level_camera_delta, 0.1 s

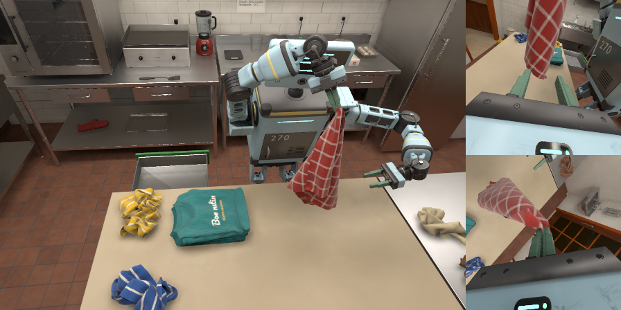R 359 497 804, 45 81 -37, 81 -54 -22, 2. L 614 879 838, -96 25 -10, -11 0 99, 50. Base. Camera 2004, 2 67 75, 100 -3 0

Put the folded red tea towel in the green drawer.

R499500500510513491498 L498493501500500501501 B500500500
